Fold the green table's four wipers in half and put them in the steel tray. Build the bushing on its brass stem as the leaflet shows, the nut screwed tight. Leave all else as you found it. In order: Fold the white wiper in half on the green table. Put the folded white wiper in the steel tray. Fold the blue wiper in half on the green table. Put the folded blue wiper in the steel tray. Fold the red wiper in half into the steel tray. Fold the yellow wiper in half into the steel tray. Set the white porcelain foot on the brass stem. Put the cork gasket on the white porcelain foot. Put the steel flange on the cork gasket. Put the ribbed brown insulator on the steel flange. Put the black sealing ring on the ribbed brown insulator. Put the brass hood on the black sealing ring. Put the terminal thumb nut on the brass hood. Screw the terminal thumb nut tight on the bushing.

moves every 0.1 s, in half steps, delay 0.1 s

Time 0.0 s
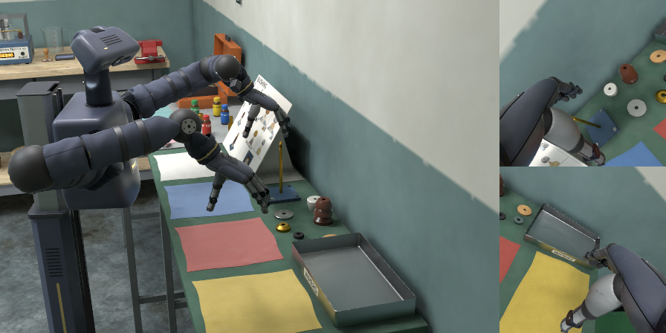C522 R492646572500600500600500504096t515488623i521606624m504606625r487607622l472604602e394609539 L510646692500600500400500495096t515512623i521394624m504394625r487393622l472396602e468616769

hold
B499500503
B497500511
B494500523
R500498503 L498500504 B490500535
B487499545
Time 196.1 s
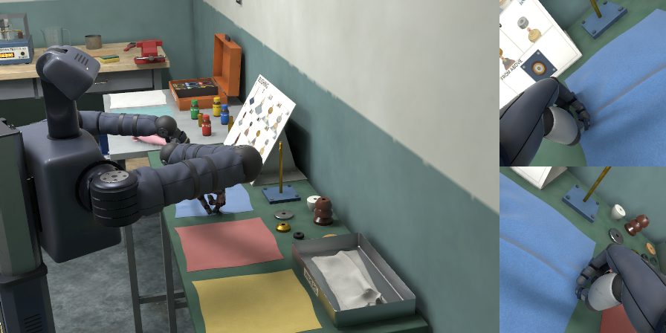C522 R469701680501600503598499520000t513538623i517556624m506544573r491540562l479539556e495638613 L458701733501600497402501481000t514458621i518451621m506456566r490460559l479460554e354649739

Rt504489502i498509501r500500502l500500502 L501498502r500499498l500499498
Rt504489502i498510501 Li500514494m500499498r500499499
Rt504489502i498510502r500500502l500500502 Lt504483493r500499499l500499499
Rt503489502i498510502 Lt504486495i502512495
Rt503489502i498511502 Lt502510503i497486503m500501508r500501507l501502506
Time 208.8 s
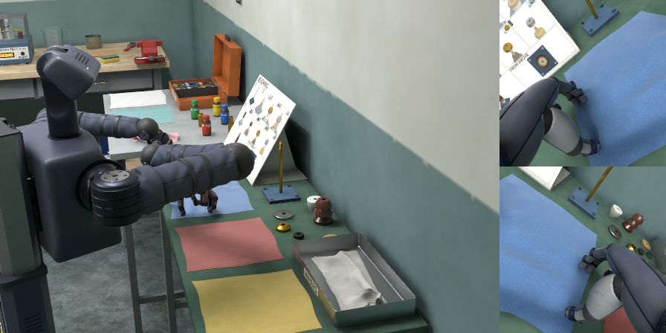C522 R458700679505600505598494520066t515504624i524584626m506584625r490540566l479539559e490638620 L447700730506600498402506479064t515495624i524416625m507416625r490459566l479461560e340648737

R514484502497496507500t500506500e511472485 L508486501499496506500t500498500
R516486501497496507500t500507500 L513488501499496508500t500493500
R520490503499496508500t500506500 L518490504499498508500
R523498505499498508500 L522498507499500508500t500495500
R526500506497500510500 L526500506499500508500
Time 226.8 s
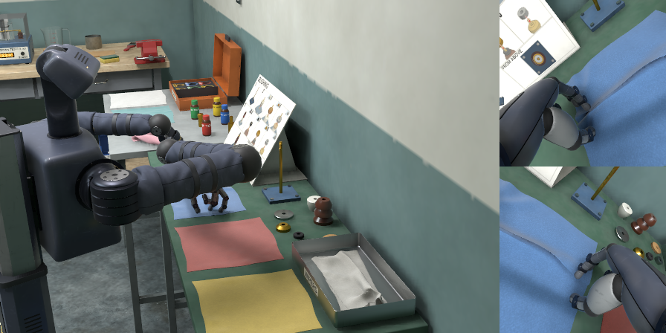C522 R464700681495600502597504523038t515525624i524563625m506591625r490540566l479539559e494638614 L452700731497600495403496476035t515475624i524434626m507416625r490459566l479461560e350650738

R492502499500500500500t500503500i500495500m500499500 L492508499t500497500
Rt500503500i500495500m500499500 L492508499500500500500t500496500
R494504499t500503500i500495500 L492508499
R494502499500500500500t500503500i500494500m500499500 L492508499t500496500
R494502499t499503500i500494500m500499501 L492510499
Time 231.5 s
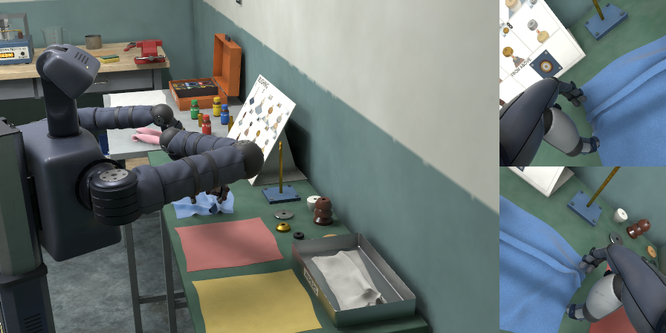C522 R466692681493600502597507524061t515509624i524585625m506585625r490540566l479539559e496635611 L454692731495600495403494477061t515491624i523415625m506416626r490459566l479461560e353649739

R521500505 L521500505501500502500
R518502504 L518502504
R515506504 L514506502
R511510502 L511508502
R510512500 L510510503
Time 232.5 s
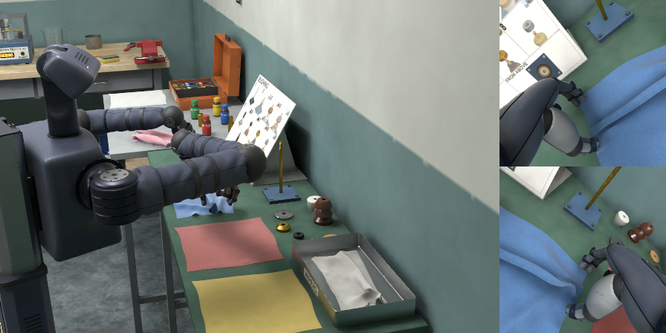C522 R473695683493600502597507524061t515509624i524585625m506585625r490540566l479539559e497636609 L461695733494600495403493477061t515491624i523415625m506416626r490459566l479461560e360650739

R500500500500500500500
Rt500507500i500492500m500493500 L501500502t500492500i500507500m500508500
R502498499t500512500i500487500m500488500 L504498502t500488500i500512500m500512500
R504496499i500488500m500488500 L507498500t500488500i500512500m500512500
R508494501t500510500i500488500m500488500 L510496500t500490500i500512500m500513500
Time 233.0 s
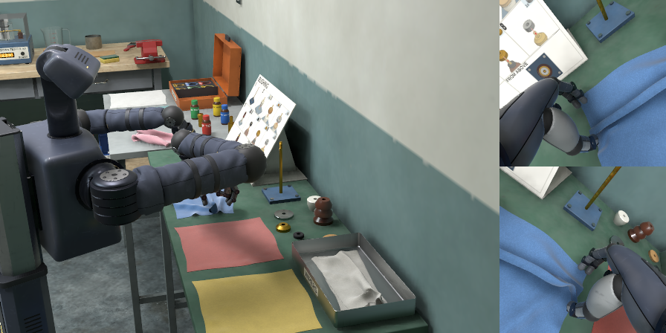C522 R473695683492600502597507523050t515514625i524578625m506579625r490540566l479539559e497636609 L461695733494600495403493477049t515485624i523421626m506422626r490459566l479461560e360650739

R510496503t500510500i500489500m500488500 L514496502t500491500i500512500m500513500
R510496500502500499500t500510500i500489500m500488500 L516496501499500498500t500491500i500513500m500513500
R510496500t500511500i500490500m500490500 L516498501t500491500i500508500m500506499
R508496501t500510500i500495500m500495500 L514498502t500490500i500506499m500505499
R508498501499502498500t500504500i500496500m500497500 L514498502502502499500t500493498i500505498m500506498r500500499l500500499
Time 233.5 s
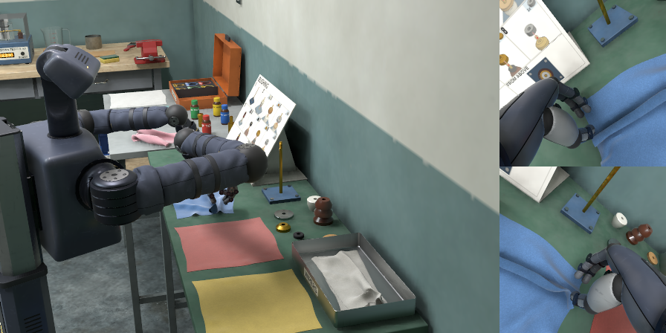C522 R476694683493600502597507523016t515530625i524561625m506561625r490540566l479539559e498635608 L465694734495600495403494477016t515471624i523439626m506440626r490459566l479461560e364651739

R508498501t500502499m500498499 L513498501t499500500i500502500m500502500r500501500
R508498501t501509497i499494499m500494498r500500498l500500499 L511498502t500496499i500502500m500501500
R506500501502500499500t500504499i500499499m500498499r500501500l499500500 L508500501t502482494i499507498m499506497r500500498l501500498
R506500501t500509498i499497499m500497499r500500498l500500499 L508500501t500499500i501500500m500499500r500499500l501500500
Rt499496501i501503500m500503501r500500501l500500501 L507500500t501492497i499505498m500505498r500499499l500500499
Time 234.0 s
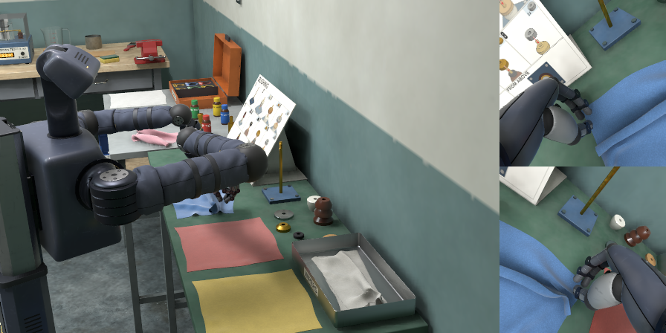C522 R478693683494600502597506523002t516538623i523555625m506555624r490540565l479539559e498635608 L468694734495600495403494477006t515464624i523443625m506444625r490460566l478461559e367651739

R506500501i501502501 L506500501t499508503i500497501m501496502r500500501l500500501
R503502500 L506502501l500500501
R503506500t500498501i500501501 L506504501
R503510500 L503508500m500498501
R503512500e500500500 L503512500
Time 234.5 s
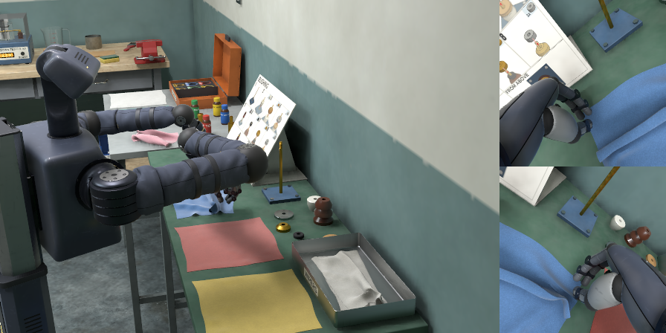C522 R479694684494600503597505523006t515536624i524557625m506557625r490540566l479539560e498636608 L470694735495600495403494477005t515463624i523443625m507443625r490460566l479461559e368651738

R502514499e500500500 L503514500
R500514500 L503514500
R500514500 L502514499
R500512500 L502512499
R500510500 L500510500
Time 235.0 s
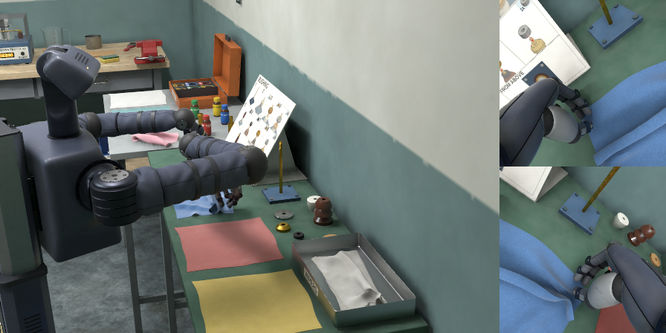C522 R479697684494600503597505523006t515536624i524557626m506558625r490540566l479539560e498637608 L470698735495600495403494477006t515464624i523443625m506443625r490460566l479461559e369653738

R500508500 L500506500
hold
hold
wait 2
R500502500 L500500500
L500502500
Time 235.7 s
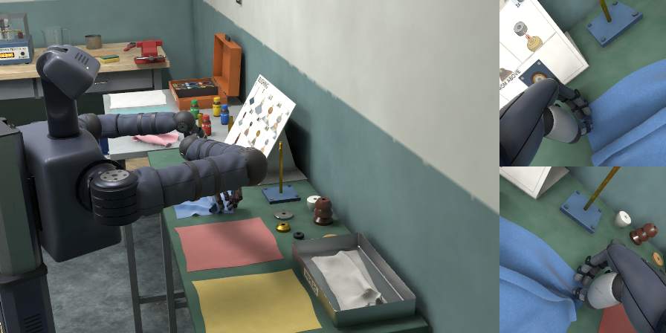C522 R479699684494600503597505523006t515536624i524557626m506558625r490540566l479539560e498638608 L470699735495600495403494477006t515464624i523443625m506443625r490460566l479461559e369654738

R500504500 L500504500
hold
Rt500499500
R500502500 L499502498
L499504498
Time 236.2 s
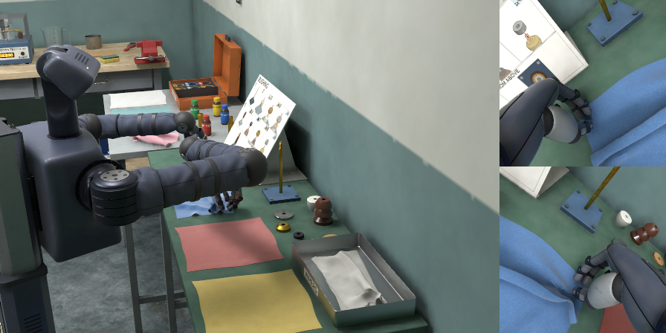C522 R479700684494600503597505523006t515536624i524557626m506558625r490540566l479539560e498638608 L470700735495600495403494477006t515464624i523443625m506443625r490460566l479461559e369654738

R499502498 L500504500
R499502498 L500506500
R500502500
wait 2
Li501499501
R503502500 L500506500i501498501
R508502501 L504506502m500499501
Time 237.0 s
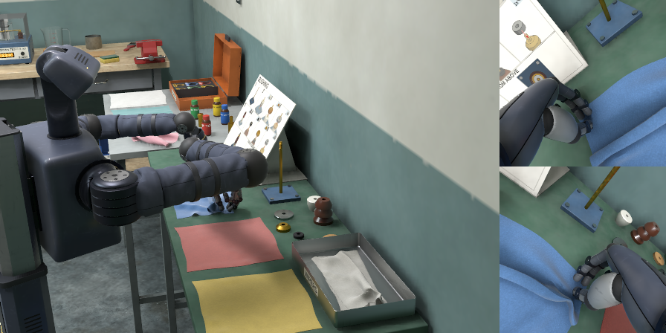C522 R479700684494600503597505523007t515536624i524557626m506558625r490540566l479539560e498639608 L470700735496600495403495477005t515464624i523444625m506443625r490460566l479461559e369654738

R514504502 L508506501
R518504504i500501500 L512506503i501497501
R521504505 L516506506i501496501m500497501
R523504505i501503500 L517506507m500496501
R526504506m501502501 L520508508i501495502m500495502
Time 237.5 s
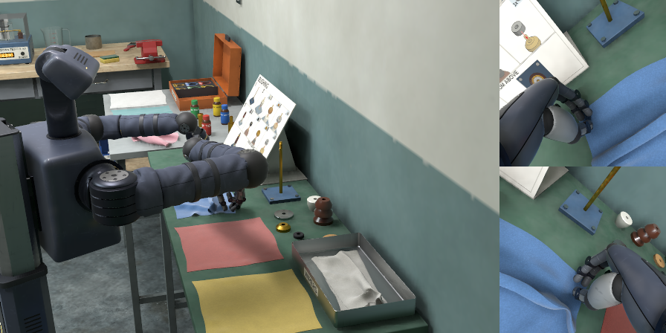C522 R482701685494600503597505523005t515536624i523555625m506556624r490540566l479539560e499639607 L472700735496600495403495477004t515464624i524445625m506445624r490460566l479461559e371655737

R528506505t500501500i501504501m501502502 L520508508t500499500i501494502m500495502
R526506506m501503502 L520506508t500498500m500494503
R526506506i500504501 L522508507i501493502
R527506507i500504501 L522508507i501493502
R529506506m500505503 L520508508t500498500i501493502
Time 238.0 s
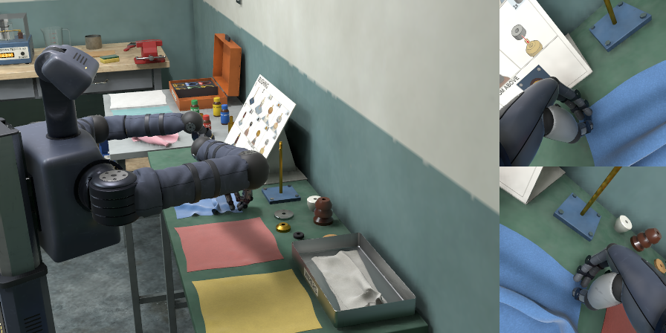C522 R488701686494600503597505523006t515535625i524556625m507555624r490540566l479539560e499639606 L477700737496600495403495478005t515464625i524445625m506444625r490460566l479461559e376655737

R529506506t501503500i501504502 L522508507i501493502m500494503
R528508505m500506503 L520508508i501492502
R526508506m500507503 L520510508t500499499m501494502
R525508504t500502499 L519510506t500500499m501494502
R522508504m500508503 L516510506t500501499
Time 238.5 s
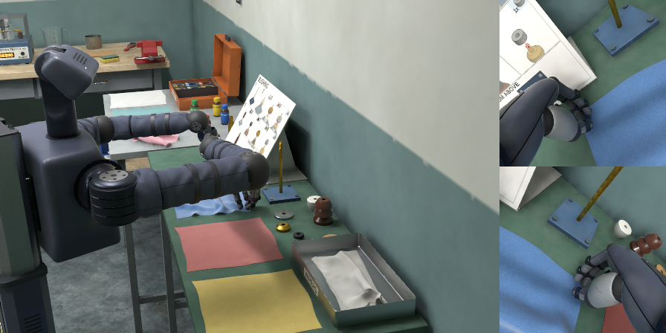C522 R494701687494600503597505523005t515536625i524556625m506555625r490540566l479539560e500639605 L481700738496600495403495478005t515463625i523443625m506443625r490460566l479461559e380655736

R520508503 L513510505500500500500t500501500
Rt500499500m501508503
R508508501i501505502m501508503 L505510504
Rm501509503
Li502493501
R506508501t500498500i501507501m500509502 Lt500503500i501491501m500493502
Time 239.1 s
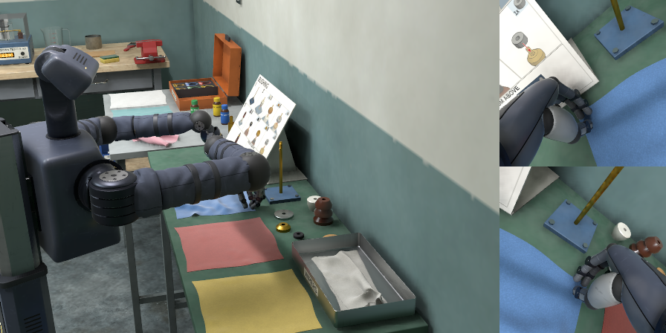C522 R497701688494600503597505523005t515537624i524556626m506557625r490540566l479539560e500640604 L483700738496600495403495478006t515463624i524442626m506442625r490460566l479461559e382655735

R506502501498500501500t500490500i501517500m500518501 L505504504t500511500i501482500m500483502
R504494502t500482500i500528499m500529500 L504496502500498503500t500519501i500472499m500472501
R500484503498500501500t500475500i498535496m500537497 L504486502t500524500i499464496m499463498
R494474502498498504500t500480500i499520498m499528496 L503478500501498504500i498475497m499467496
R487472499i500504500m500504499 L494474499i499497500m500487497
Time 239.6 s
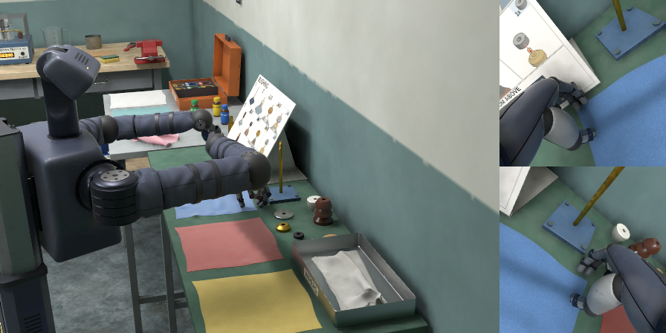C522 R497699688493600502597506523048t515521624i524582625m506585625r490540566l479539560e500639604 L484699739495600495403494477049t515480625i524415625m506417626r490460566l479461559e382655735

R480476497i501494502m500491502 L489476495t500504500i500509502m500498499
R472482495m500488502 L479482495i501511502m501509502
R467484494 L471484494m500511502
R460486492 L460486492m500510502
R456488490 L453488489
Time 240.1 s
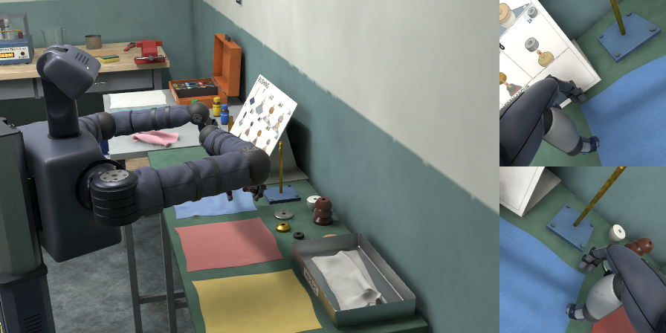C522 R491693687492600501597507523062t515509624i524585625m506586625r490540566l479539560e500636605 L480693738494600495403493476064t515491624i524414625m506410624r490460566l479461559e379652736

R455492488e494488509 L450492489
R455494488 L450494489498500501500e454492508
R456496490 L453496489
R459500490 L459498490
R463508490 L463506490
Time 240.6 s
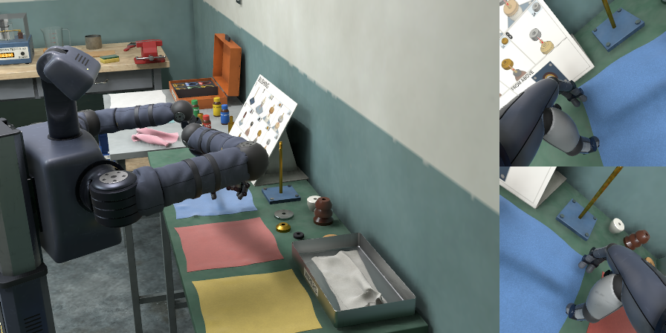C522 R479691684492600501597507524061t515509624i524585625m506585625r490540566l479539560e498634607 L467691735494600495403493476061t515491624i524415625m506415625r490460566l479461559e367651739

R467510492 L467510492
R474510494 L474510494
R480508497 L482508496
R490506497 L490506497
L496504498
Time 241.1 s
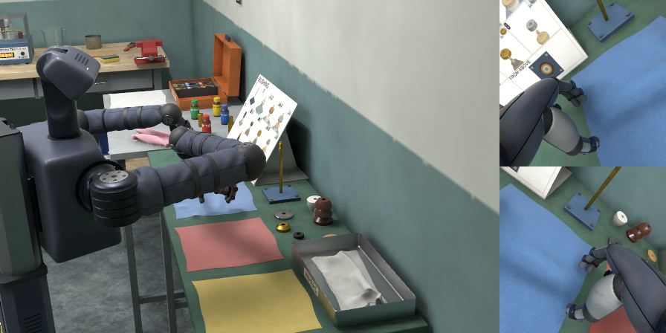C522 R471693682492600501597507523061t515509624i524585625m506585625r490540566l479539560e497635610 L459693733494600495403493476061t515491624i524415625m506415625r490460566l479461559e359651739

hold
hold
R499502498 L500502500
R497506500 L502504499
R498510497500502500500 L502508499500502500500
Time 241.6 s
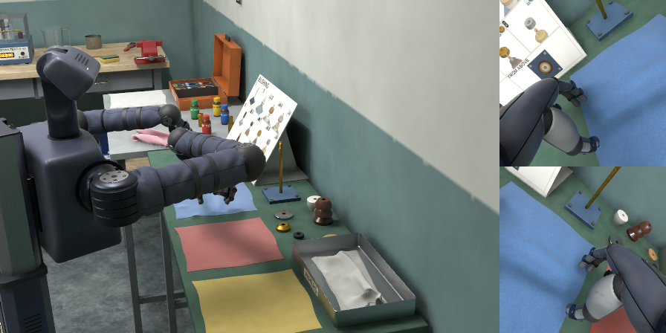C522 R471694682492600501597507523061t515509624i524585625m506585625r490540566l479539560e497636610 L458694733493600495403492476061t515491624i524415625m506415625r490460566l479461559e358651739

R498512497 L502512499
R498512497502502499500 L500514497500502500500
R496514498502502499500 L502514496500504500500
R496514498500502500500 L503512498
R498512497500502500500 L502512499499502498500
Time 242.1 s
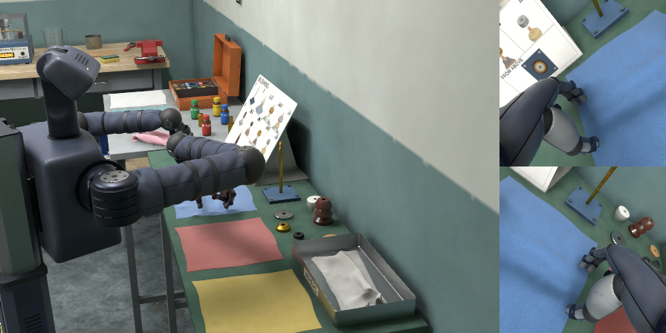C522 R470697681493600502597507522061t515509624i524585625m506585625r490540566l479539560e497638610 L459697732493600495403492479061t515491624i524415625m506415625r490460566l479461559e359652739

R499510498500502500500 L502510499
R499508498500502500500 L500506497
hold
hold
L500500500
hold
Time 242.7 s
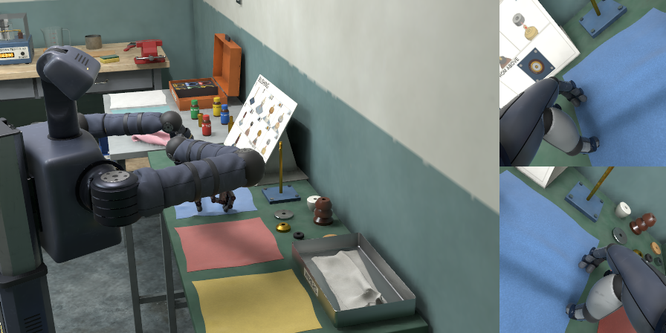C522 R470699681492600502598507520061t515509624i524585625m506585625r490540566l479539560e496639611 L459699732494600494402493479061t515491624i524415625m506415625r490460566l479461559e358653738

hold
R500502500 L500502500
L500504500
R499504498 L500506500
R497506500 L500506500
R498506501 L499506498
R500506500
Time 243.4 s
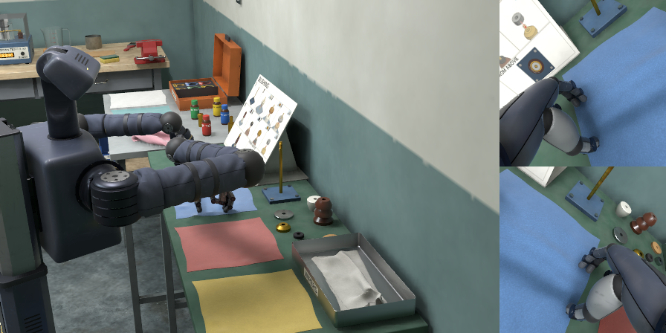C522 R469700681493600502598507520061t515509624i524585625m506585625r490540566l479539560e496640611 L459700732494600495402493479060t515491624i524415625m506416625r490460566l479461559e358654738

Rm501499501
L498508501
Lm501499500
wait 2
L499506498m500499501
R496504501 L496506498
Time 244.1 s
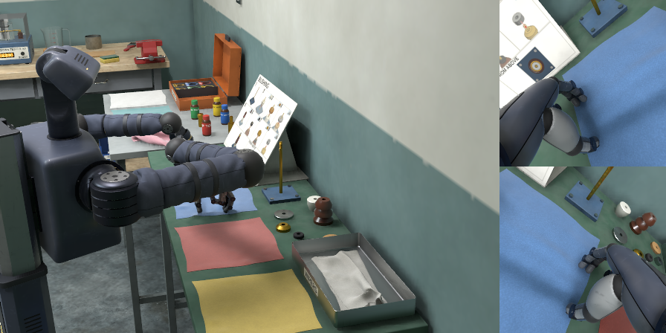C522 R470700681493600502598506520061t515509624i524585625m506585625r490540566l479539560e496640611 L459700732495600495402494479060t515491624i524415625m507416624r490460566l479461559e358654738

R492504499 L490506497
R486504498m501499501 L488508497m500500501
R483506497 L485508496500502503500
R480506497m500495501 L482508496m500504501
R480504497m500492500 L479508495
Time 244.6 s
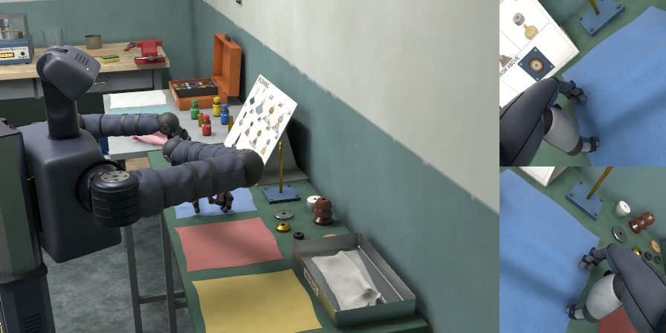C522 R468700680494600502598506520064t515509624i524585625m507590626r490540566l479539560e496640612 L457700731495600496402494480063t515491624i524415625m506410625r490460566l479461559e356653738

R478504496m500490500 L479508495m500508501
R478506496m499490499 L477508495m500510500
R479504495m499492499 L477508495m500511500
R480504497 L479508495m500511499
R483502497 L482508496m500510499
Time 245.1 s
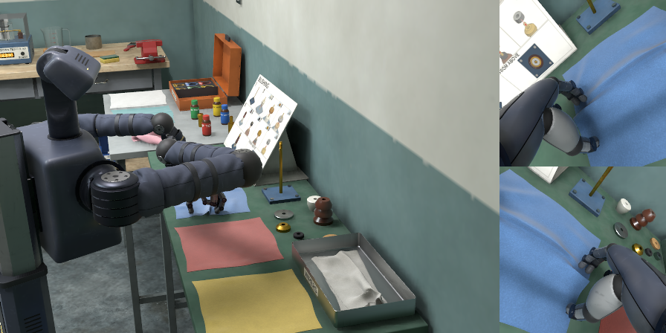C522 R463700679493600502598506520060t515509624i524585625m506583625r490540566l479539560e495641613 L453700730495600496402495480062t515491624i524415625m506413626r490460566l479461559e352653738

R486502498 L483506497
R490504497 L486506498
R493504497m500498500
Ri500499500m500499500 Lm499503500
Li500501501m499502500
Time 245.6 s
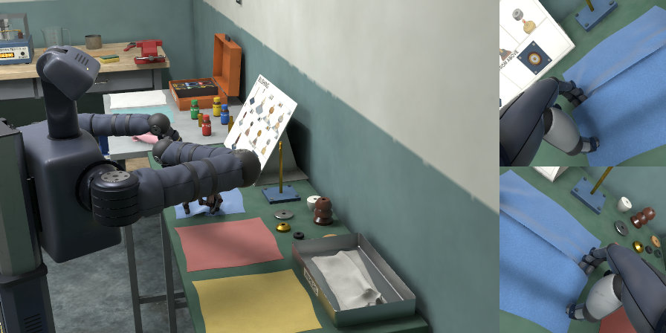C522 R461700679493600502598506520060t515509624i524585625m507583625r490540566l479539560e494641614 L450700730495600495402494480059t515491624i524415625m507419625r490460566l479461559e349652738

Rm500499500 Lm499501500
hold
R497502500500500500500m499500500 L496506501500500500500m499500500
R497502500500500497500 L496506501500500497500m500499500
R497502500501500494500i499499500 L496504501502498496500
R497502500503500493500 L496504501501498494500m500498500
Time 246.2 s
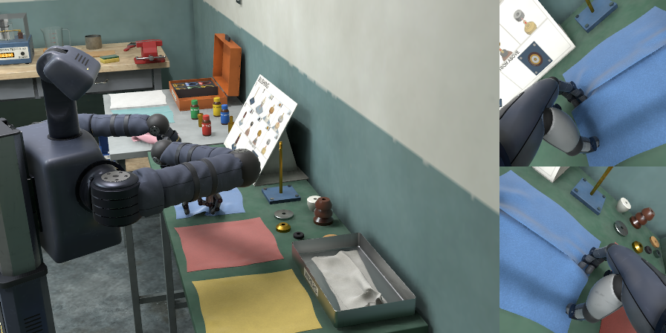C522 R460700679495600503598504520060t515509624i524585625m506583625r490540566l479539560e494641615 L450700730497600496402496480059t515491625i524415626m506418625r490460566l479461559e348652738

R497502500501500494500m500500501 L497504500501500494500
R500500500 Li500501499
Lm499498500
Rm500501500
hold
Ri501500500 Lm500498501
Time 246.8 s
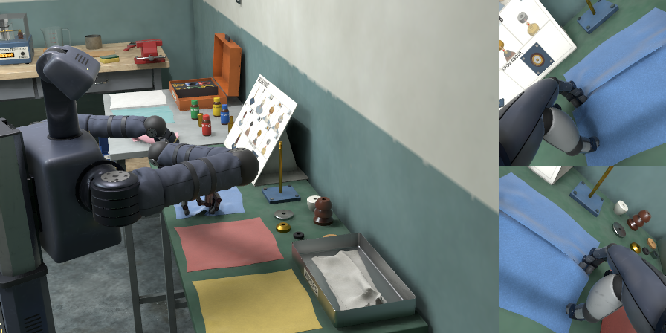C522 R460700679498600503598501521060t515509624i523584625m506584626r490540566l479539560e493641616 L450700730500600496402499480059t515491625i524416625m506417625r490460566l479461559e346652737

Lm500497501
Li500499500
Rm501501499
R502502499
Lm500497501
Lm500496501
hold
Ri499500500m499500501
Rt500505500i499496500m499496501 Lt500496500i500505500m500503500
Ri500495500m500495500 L503502500t500495500i500506500m500505500
R503502500t500505500i500495500m500495500
R504502502t500504500i500495500m500495500 L503502500t500496500i500505500m500505500
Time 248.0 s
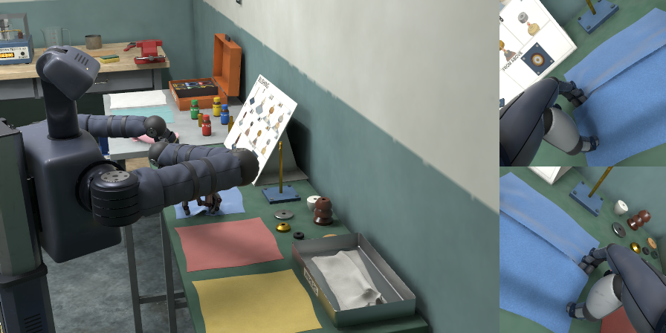C522 R460700679498600503598501521055t515512624i523582625m506583625r490540566l479539560e493641616 L450700730500600496402499480055t515488625i524419625m506418625r490460566l479461559e346652737

Rt500504500i500495500m500495500 L503502500t500496500i500505500m500505500
R503500500t500504500i500495500m500495500 Lt500496500m500505500
Rt500504500i500495500m500495500 L503502500t500496500i500504500m500505500
R503502500t500504500i500495500m500495500 Lt500496500i500504500m500505500
Rt499504500i500495500m500495500 L503502500t500496500i500504500m500505500
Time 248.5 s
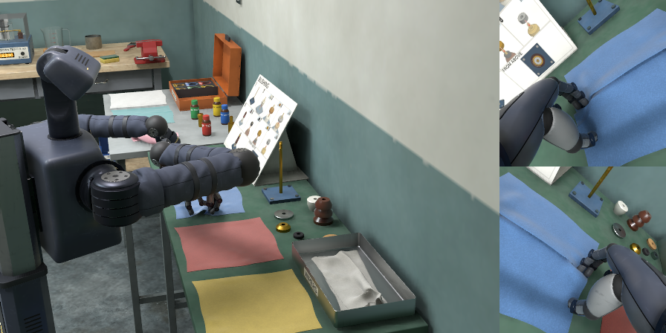C522 R461700679498600503598501520043t516518624i524575625m507576625r490540566l479539560e493641615 L451700730500600496402499480044t515482625i524424625m506422625r490460566l479461559e347653738

R503502500t499504500i500495500m500495500 Lt500496500i500504500m500505500
Rt500504500i500495500m500495500 Lt500496500i500504500m500506500
R501502502t500504500i500495500m500495500 L503502500t500496500i500504500
R501502502t500504500i500494500m500494500 Lt500496500i500504501m500506500
Rt500504500i500494500m500494500 L503502500t499495500i500504501m500506500
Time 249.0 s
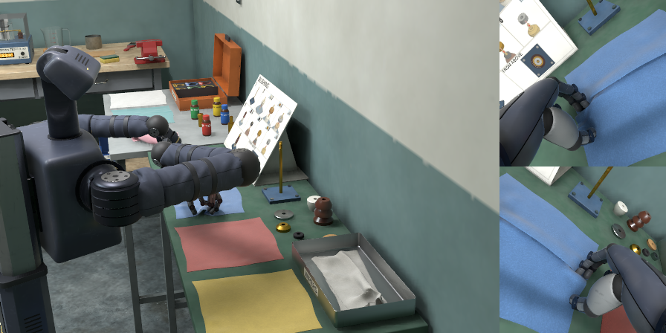C522 R462700679498600503598501520032t515523624i524568626m507572626r490540566l479539560e493641615 L452700730500600497402499480033t516477625i524430625m507427626r490460566l479461559e348653738

R500502500t500504500i500494500m500494500 Lt499495500i500505500m500506500
R501502502t500504500i500494500m500494500 L501502502t500495499i500507499m500507499
R501502502t500504500i500494500m499493499 L501502502t500495500i500508499m500507499
R500502500t500505500i500494499m499493499 L503502500t500496500m500507499
R500502500i500493499m500493499 Li500505500m499506500
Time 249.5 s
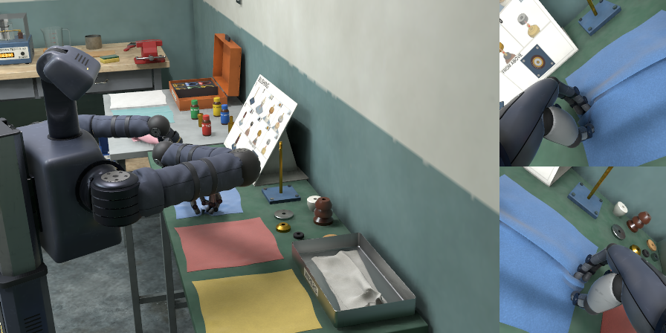C522 R463700680498600503598501520019t515529624i524560626m507566626r490540566l479539560e494641615 L452700730500600496402499480019t515470624i524438625m507434626r490460566l479461559e349653738

R503502500t500505500i500494500m500495500 L503500500t500496500i500505500m499505500
Rt500505500i500495500m500495500 Lt500495500i500505500m500506500
Rt500506500i499494500m500495500 Lt500494500i500506500m500506500
Rt500507500i499493499m500495500 Lt500493500i499507500m500506500
Rt500503499i499495499m500495500 Lt500493499i499507499m500506499
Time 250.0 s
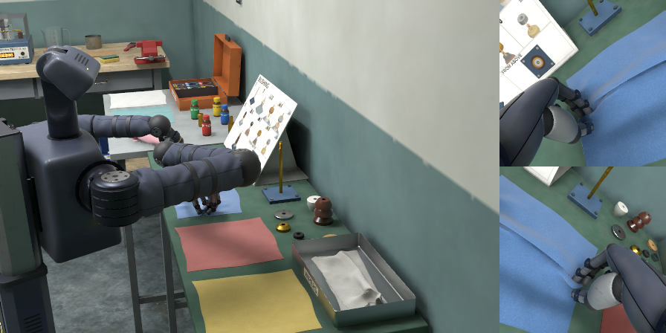C522 R464700680498600503598501520008t515533625i525554626m506557625r490540566l479539560e494641614 L453700731500600496402499480008t515465625i524444626m507441626r490460566l479461559e350653738

Ri499497499m500495500 Lt500493499i499508498m500507499
Rm500495500 Lt500492499m500507499
Rm500494500 Lt500497499m500506500
R500502500t501512497i498492498m500496498 Li499502499m500506500
Rt503529490i496484494m499489493r500500498l500501498 Lt500487496i498506498m499505498
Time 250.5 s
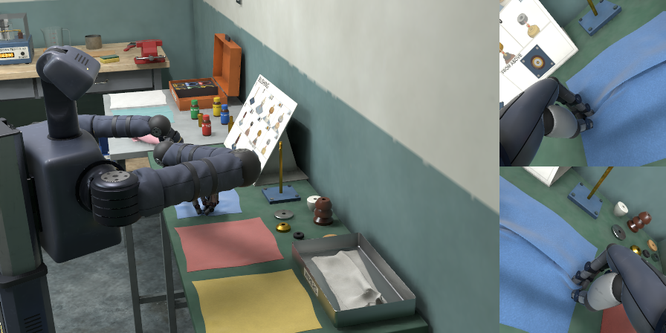C522 R464700680498600503598501520006t515531625i524552626m506551626r490540566l479539560e494641614 L453700730500600496402499480000t515462626i525449626m507448626r490460566l479461559e350653738

Rt506543478i493477489m498483487r500500497l501500497 Lt503470487i495514494m498511492r500500498l500500498
Rt507546474i491476488m497481487 Lt505456476i493521490m497518487r500500497
Rt507543475r500500497l501501497 Lt507454472i492523488m498520486l501500497
Rm498484490r500500497l501501498 Lr500500497l501499497
Rl501500498 Lr500500497
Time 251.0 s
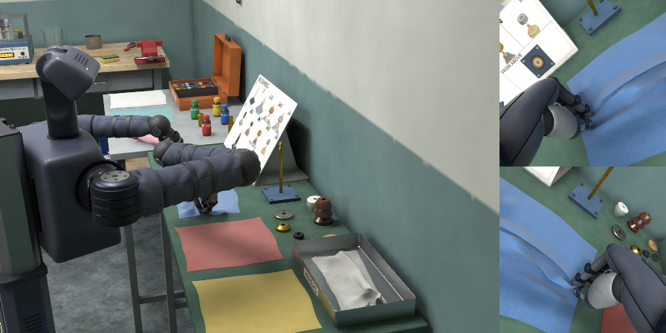C522 R463700680498600503598501521000t514539623i524548625m505543621r490540563l479539557e494641614 L453700731500600496402499480000t515460625i524450626m506451625r490460563l479461557e350653738

Rr500500497l500500498 Ll500500498
Rt507540476m498488491l500500498 Lt506455473r500500497l500500498
Ri491478488r500501497l500500498 Ll500500498
Rl500501498 Li491523488r500499497l500499498
Rt507540476m498488492r500501498 Ll500499498
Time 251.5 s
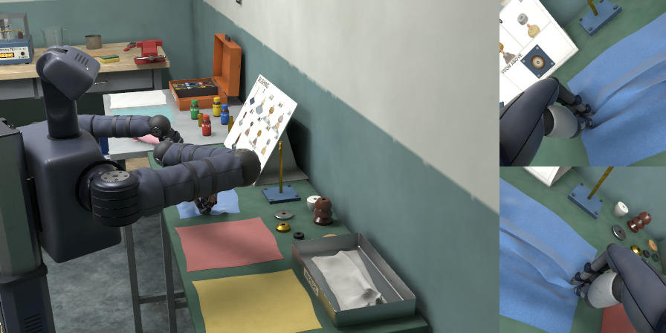C522 R464700680498600503598501521000t514540623i525549625m505542621r490540558l479540553e494641614 L453700731500600496402499480000t516459625i525450626m506452624r491460559l479460553e350653738

Rt507540476
Rr499501499l500501499 Lr499499499l500499499
Lr499499499l500499499
R502500499r500501499 L503498500
R502494499r500501499 L503492500r500499499
R503486500 L502484499
